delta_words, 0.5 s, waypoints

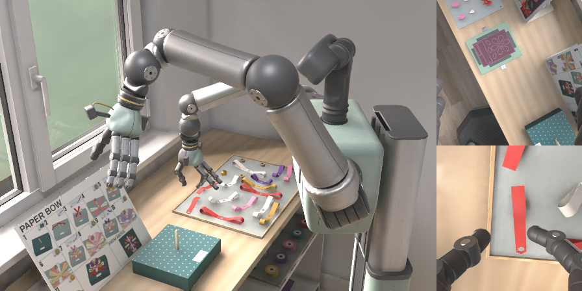R -106 1084 1844, 0 100 -2, 96 0 -29, 36, tips 0 -28 145, 23 103 129, 0 26 147, -23 103 129. L -250 617 1122, -37 90 -23, -52 0 85, 126, tips 0 76 145, 23 -74 147, 0 -74 147, -23 -74 147. Base. Camera 1167, 0 45 89, 100 1 0

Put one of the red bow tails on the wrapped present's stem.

R right 16 down 50 ccw 1 close 15t500505500i500499500m500495500r500499500 L right 0 B500500500
